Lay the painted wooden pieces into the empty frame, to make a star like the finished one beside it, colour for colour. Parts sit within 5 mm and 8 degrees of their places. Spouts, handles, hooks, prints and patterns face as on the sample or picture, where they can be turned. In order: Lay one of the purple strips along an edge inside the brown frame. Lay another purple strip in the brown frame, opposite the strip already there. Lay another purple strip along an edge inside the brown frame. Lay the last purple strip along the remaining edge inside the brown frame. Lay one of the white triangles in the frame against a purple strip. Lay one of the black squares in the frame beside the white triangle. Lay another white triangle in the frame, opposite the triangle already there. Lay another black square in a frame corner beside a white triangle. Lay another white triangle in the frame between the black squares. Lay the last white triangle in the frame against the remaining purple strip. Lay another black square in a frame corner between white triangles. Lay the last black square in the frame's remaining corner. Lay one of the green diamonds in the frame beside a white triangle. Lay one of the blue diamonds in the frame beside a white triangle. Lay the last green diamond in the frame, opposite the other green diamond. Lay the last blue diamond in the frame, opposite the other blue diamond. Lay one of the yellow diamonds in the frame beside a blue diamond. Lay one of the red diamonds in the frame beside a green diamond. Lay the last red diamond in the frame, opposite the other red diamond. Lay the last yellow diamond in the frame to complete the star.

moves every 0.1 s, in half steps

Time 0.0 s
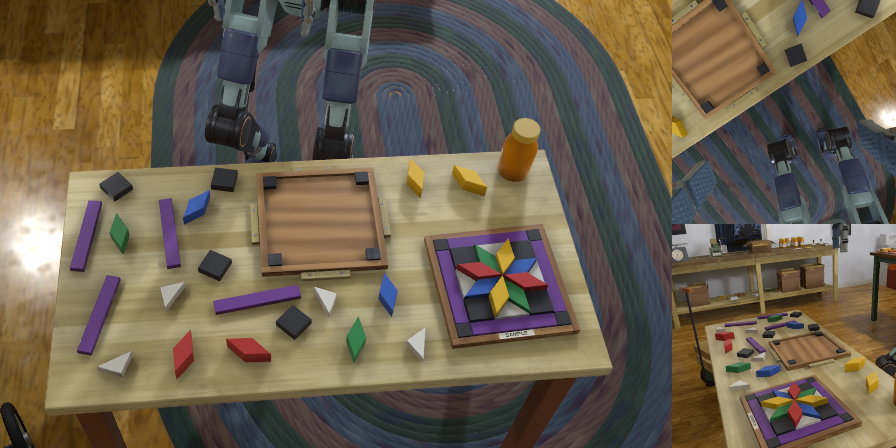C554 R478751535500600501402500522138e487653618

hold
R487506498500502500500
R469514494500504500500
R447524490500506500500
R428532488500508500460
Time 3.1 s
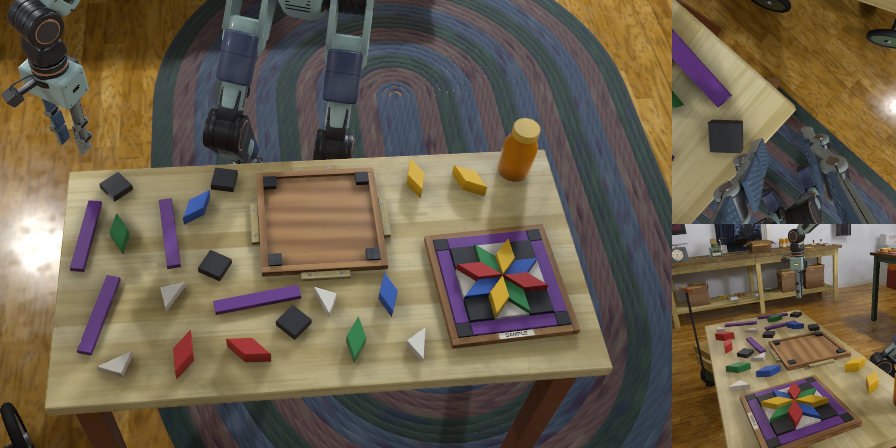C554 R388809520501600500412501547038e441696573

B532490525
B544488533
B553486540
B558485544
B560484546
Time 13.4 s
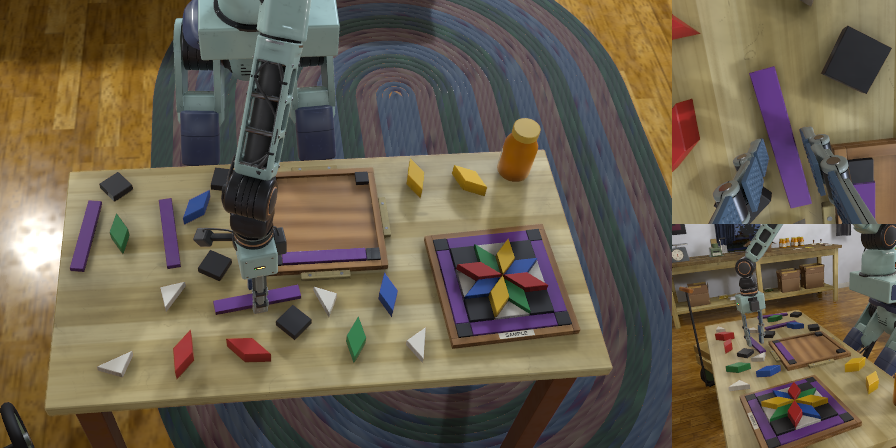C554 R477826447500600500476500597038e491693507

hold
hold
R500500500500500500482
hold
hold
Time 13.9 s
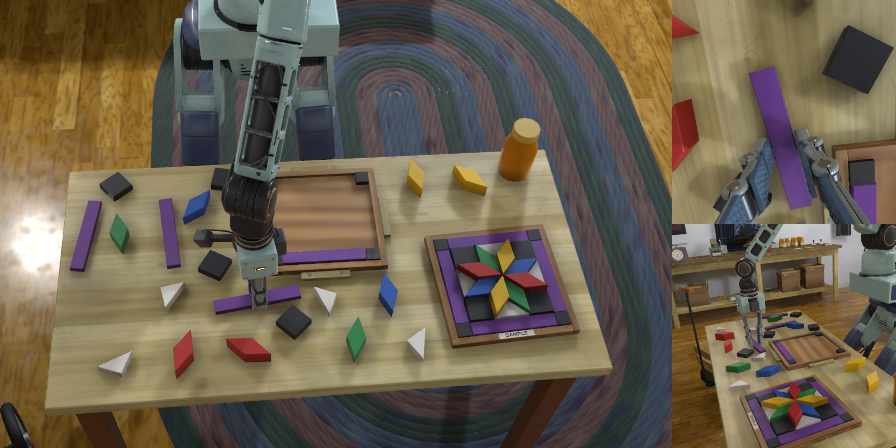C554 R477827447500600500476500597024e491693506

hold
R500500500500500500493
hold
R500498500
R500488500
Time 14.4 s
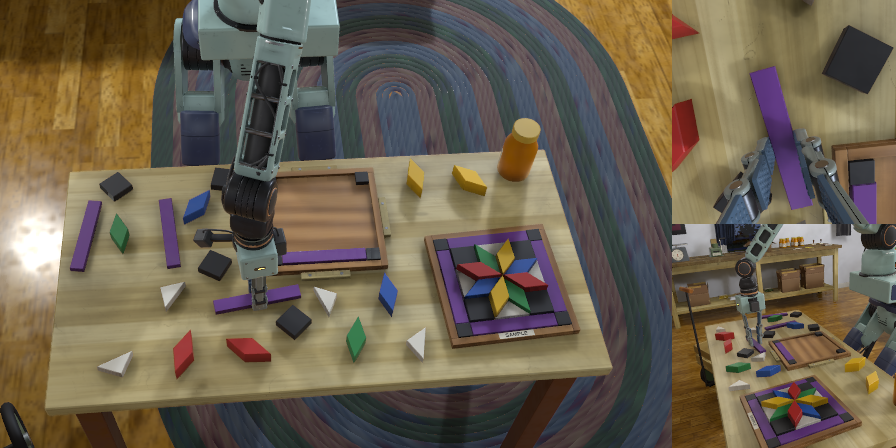C554 R477827447500600500476500597024e491693506

R501474503
R506460516502502501500
R513450533504504502500
R523456562504506502500
R534466587
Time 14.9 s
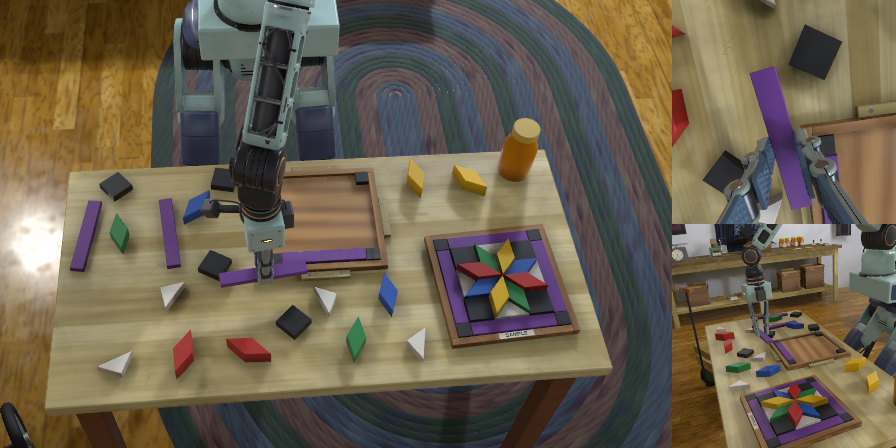C554 R481816457499600502479498598024e493684514

R538480600504504500500
R539488603504506500500
R539496603504506500500
R539500603504506500500
R540502601506506501500
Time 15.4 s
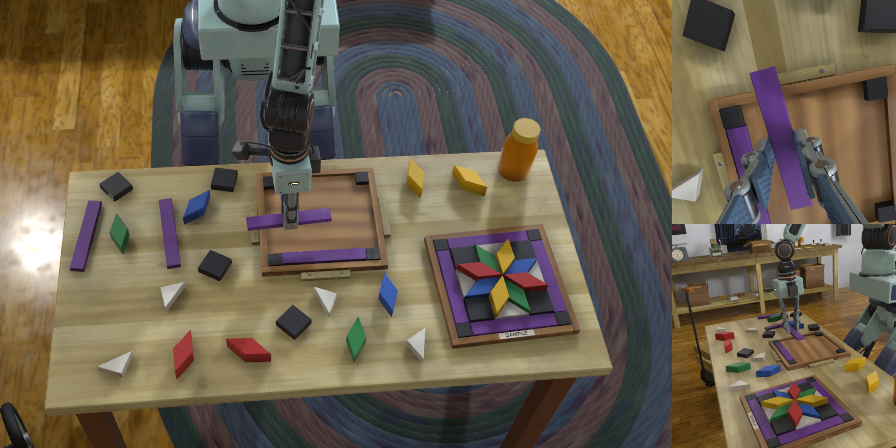C554 R491814484499600504484496599024e498672530

R538502600506506501500
R539506603
R538512600504504500500
R534518587504506500500
R525524563504506502500
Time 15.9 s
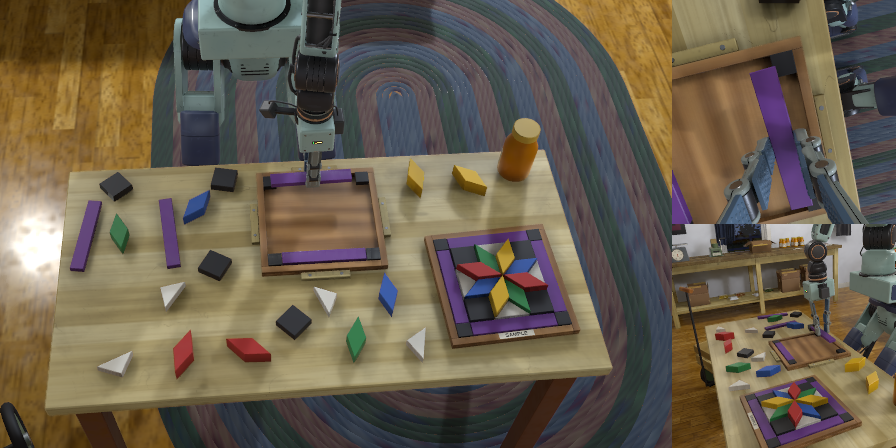C554 R501817510499600507489493599024e502666541

R515526538
R507522519503502499500
R501514507
R502504501501502498500
hold
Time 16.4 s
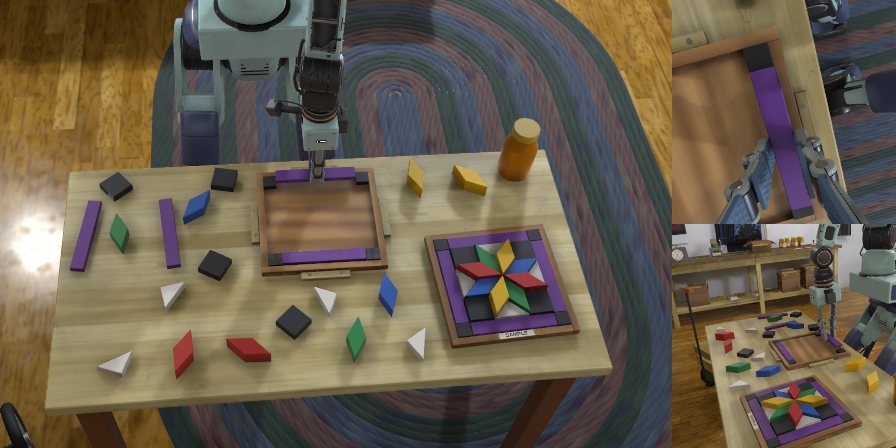C554 R502821514499600508491492599024e504668539

hold
hold
R501504498
R501508498
R501510498
R500510500
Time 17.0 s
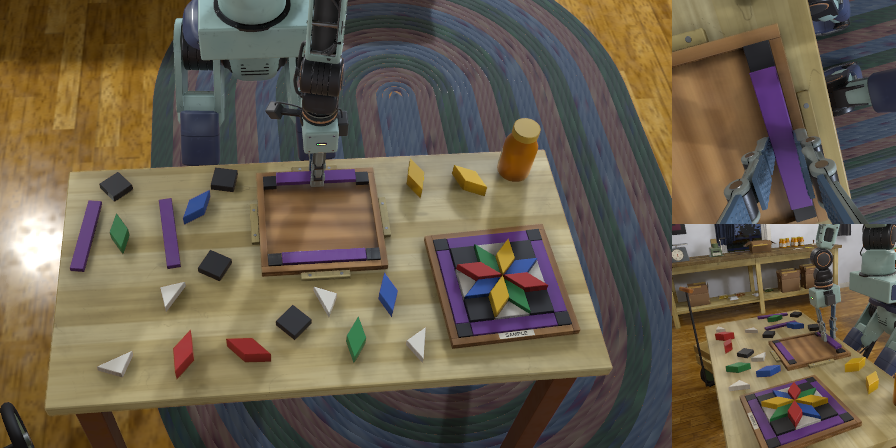C554 R502822513499600508491492599024e504669537

R500510500
R500510500
R500508500
R500508500
hold
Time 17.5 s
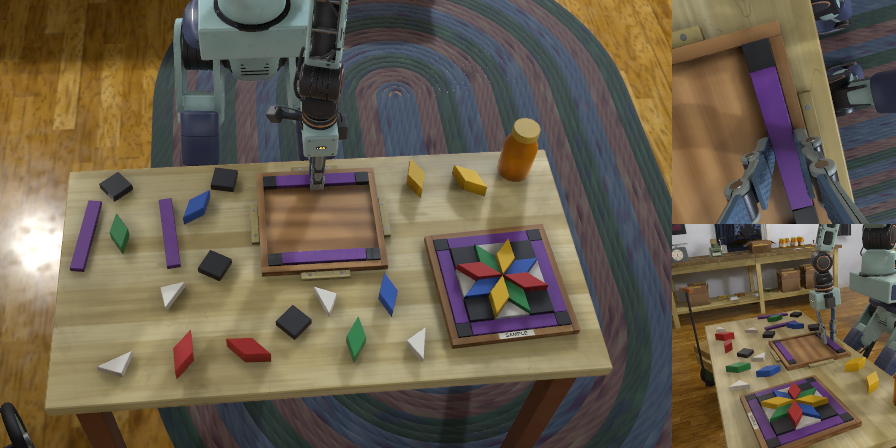C554 R502825513499600508491492599024e504671535

hold
hold
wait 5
R499500502500500500510
R499500502500500500508
hold
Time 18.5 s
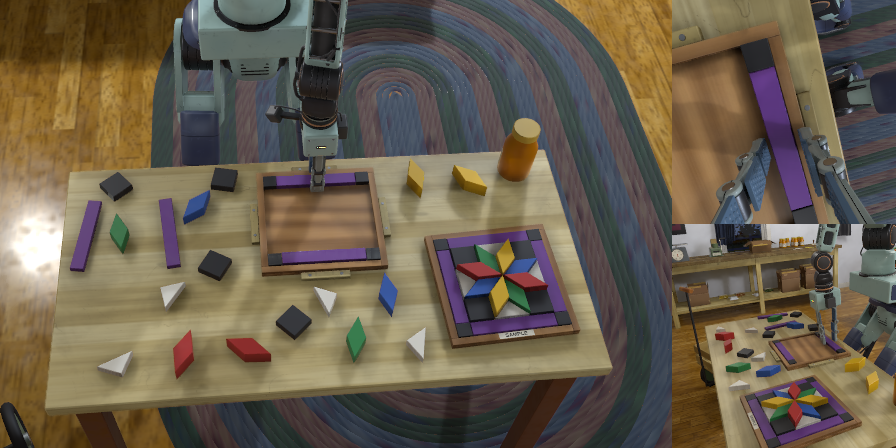C554 R502825514499600508491492599034e504671535

hold
R500494500
R500482500
R490470497498494499500
R468464489499480497500
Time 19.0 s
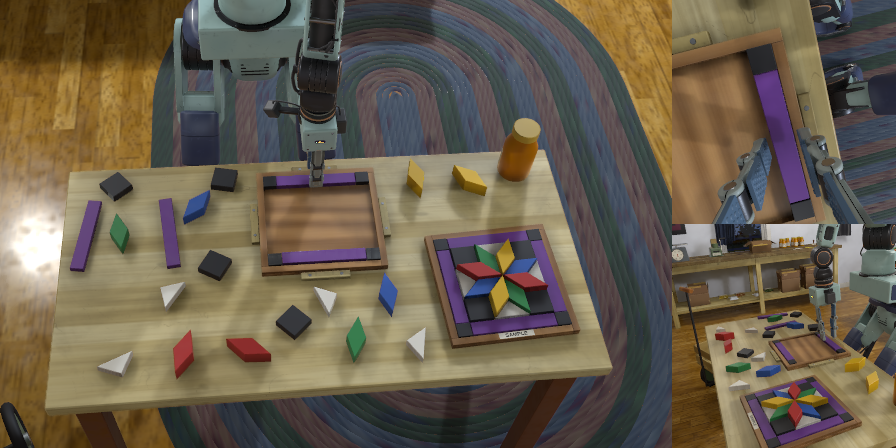C554 R502821513499600507489493599032e503668538

R441466480499468497506
R414474472499464497500
R399484469498466499500
R392492466498466499500
R392498466498464499500
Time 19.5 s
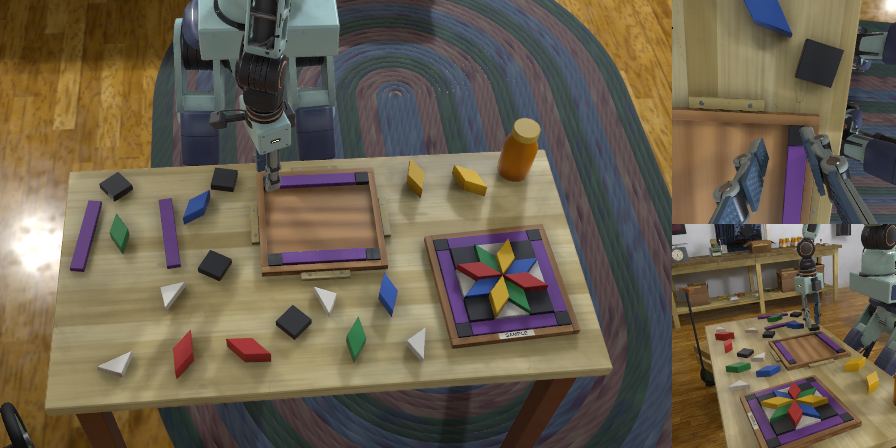C554 R476815505500600506456495590038e486664536

R390500465498464499500
R393500464498464499500
R393500464497464501500
R394500467497464501500
R393500469498464499500
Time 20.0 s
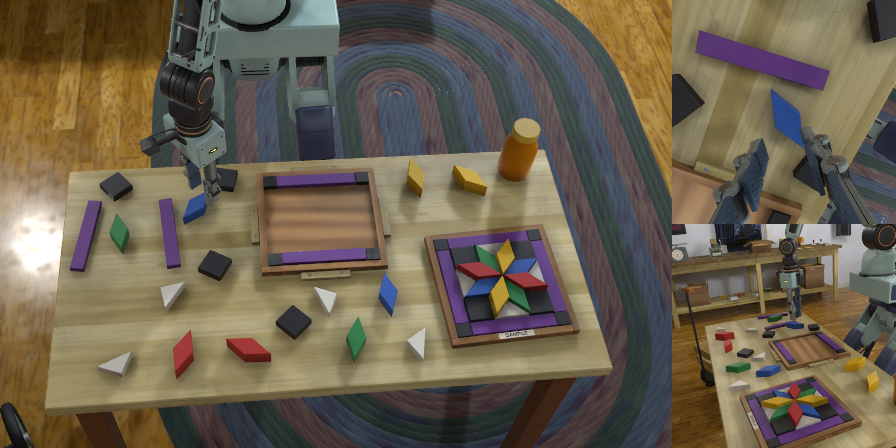C554 R448815496500600505429497570038e468666530

R394500467498464499500
R390500465497464501500
R392500466497466501500
R394500467497466501500
R392502466497464501500
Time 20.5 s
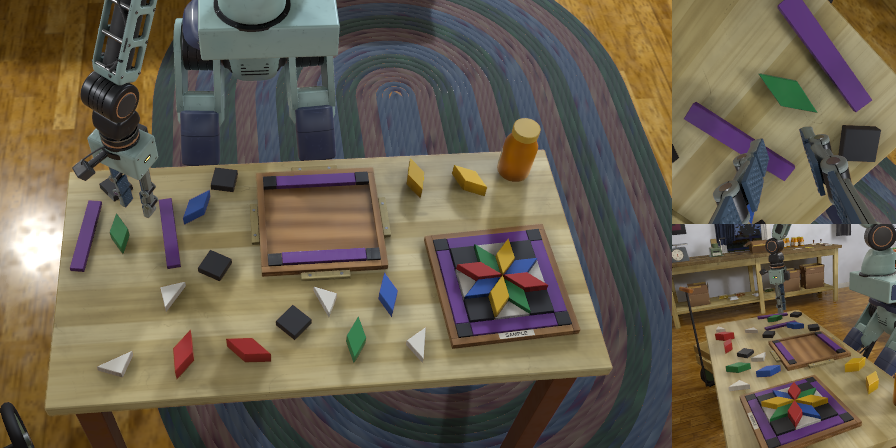C554 R418815487500600503410499543038e449672526

R394508467496464500500
R402514468496464500500
R417522474497464501500
R442526481497468501500
R468526489497474501500
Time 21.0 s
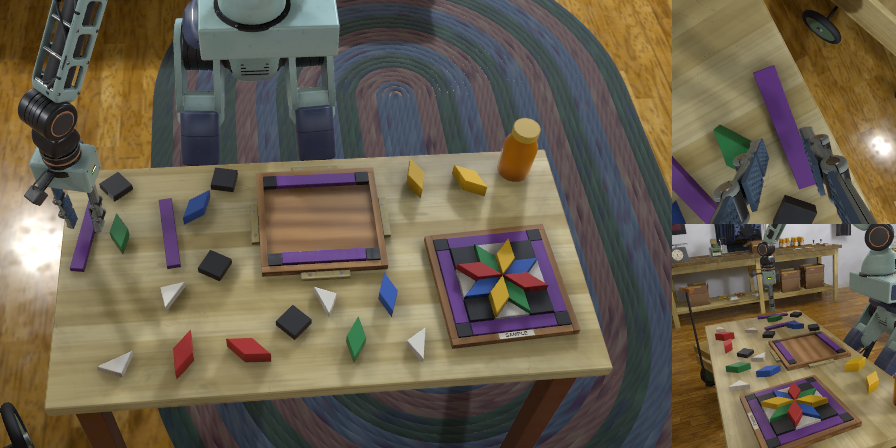C554 R398820481501600501401500514038e433682524

R488520497497482501500
R498510499499490502500
hold
hold
hold
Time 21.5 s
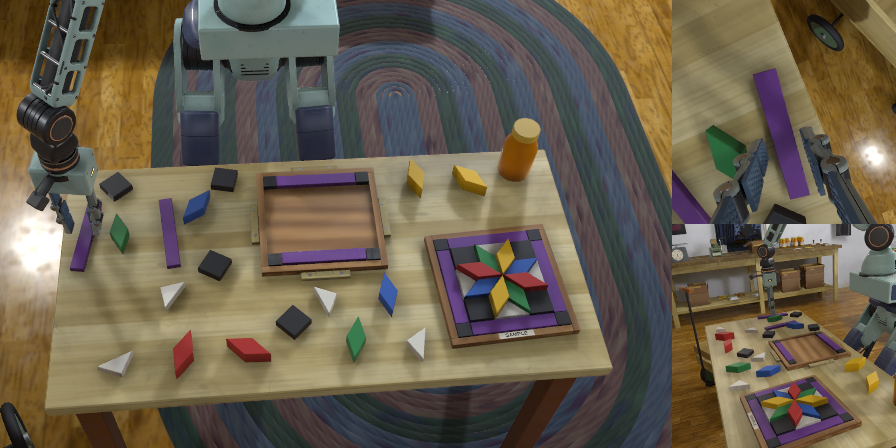C554 R396822480500600501400500506038e430684523

R500510500
R502520501
R500522500
R500518500
R500512500
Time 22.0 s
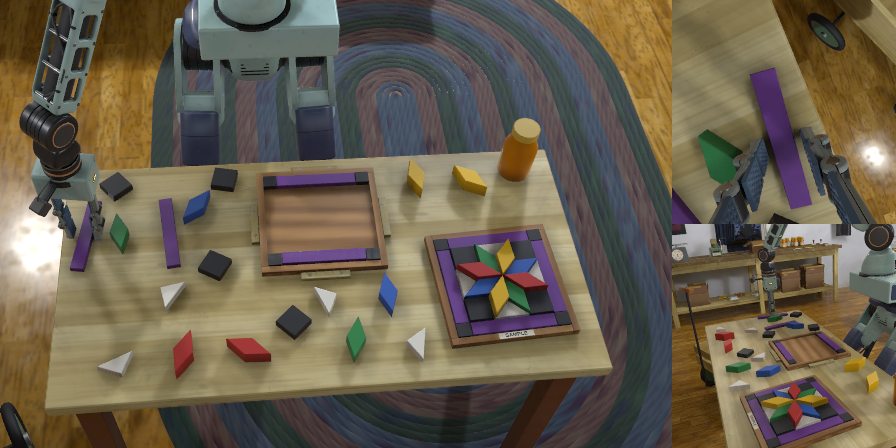C554 R396827480500600501400500506038e429686522

hold
hold
R500500500500500500482
hold
hold
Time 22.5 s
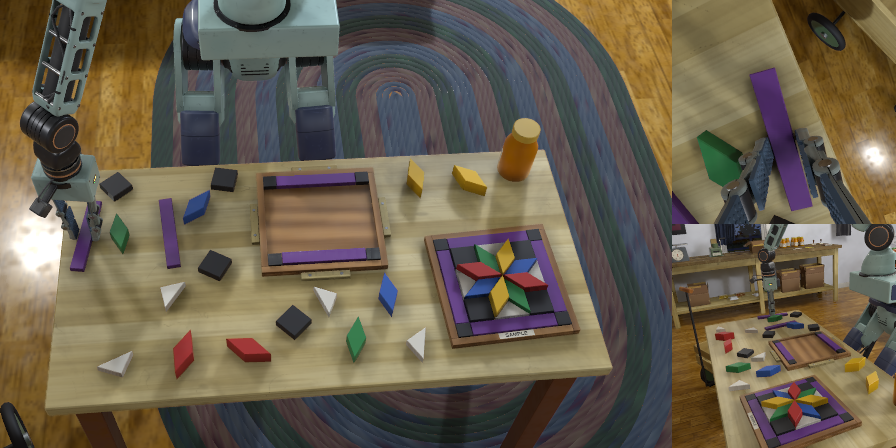C554 R396827480500600501400500506028e429687521

hold
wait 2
R500498500500500500493
R500488500500500500504
R504476502
R514462502500498500500
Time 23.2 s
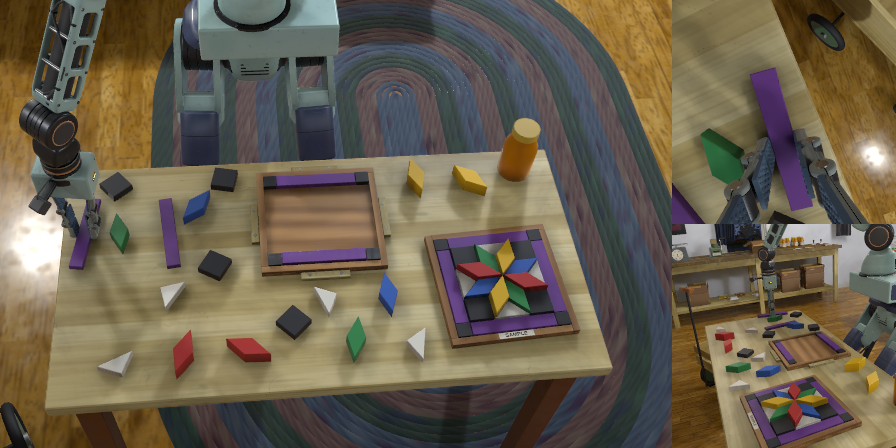C554 R397824480500600500400500506024e430685523

R530452503
R557454505501496503500
R582466509501496503500
R597478511501496503500
R600488513502496501500
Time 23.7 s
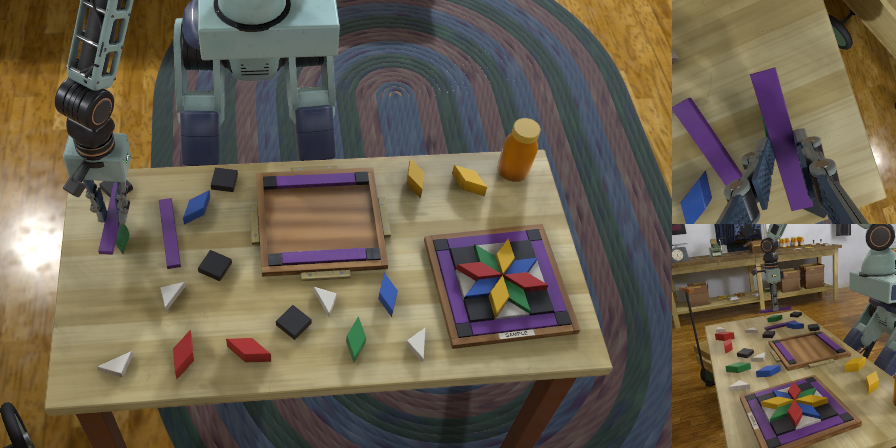C554 R414814482498600500400498503024e443674527

R601496511500494500500
R599500510500496500500
R599500510499496502500
R601500511501496503500
R601500511502496501500
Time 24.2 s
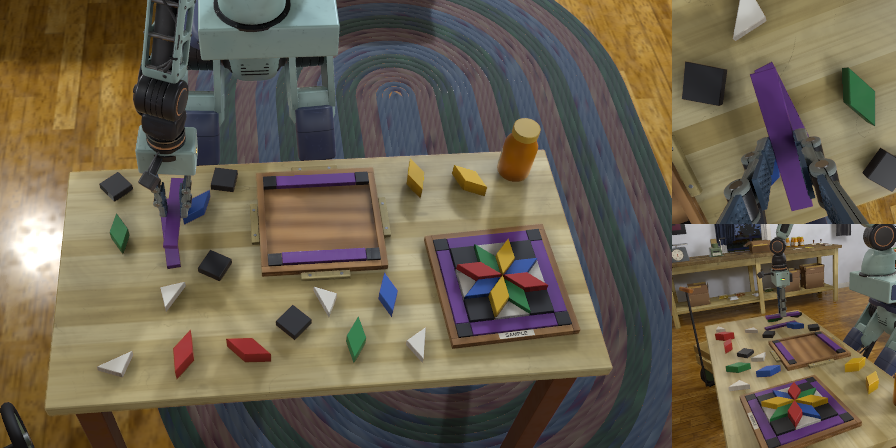C554 R441814485495600500400495498024e459668528

R599500510500496500500
R599500510500496500500
R601502511502496501500
R599506512502496501500
R597512511499496502500
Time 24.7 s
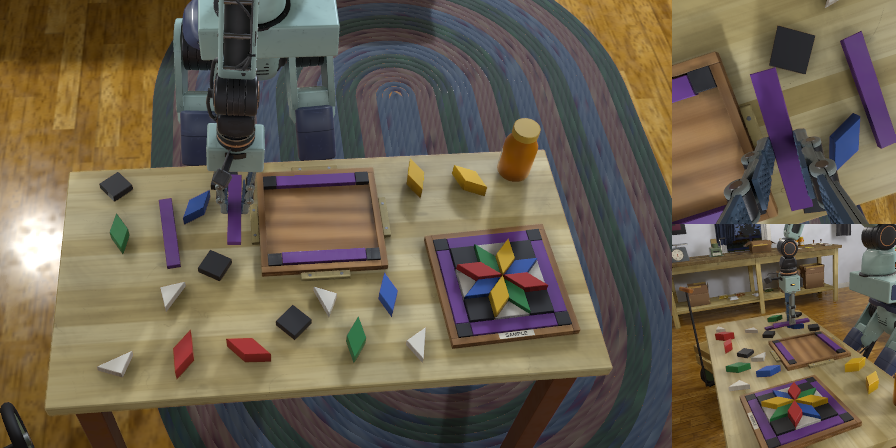C554 R465814488494600500400494495024e476667529

R582520510499496502500
R564524506500496500500
R539524503500496500500
R517520502500496500500
R506514501
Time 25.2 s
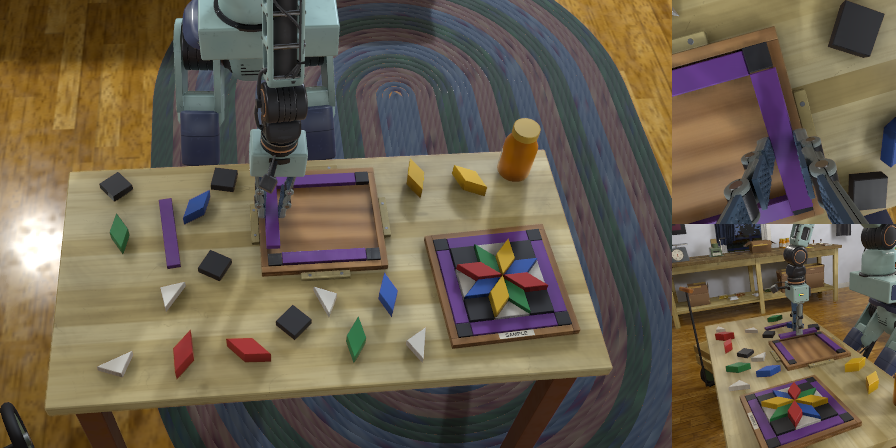C554 R482819490492600500401492491024e486670527

hold
hold
hold
R500502500
R498506499501500503500
R499510497500500504500
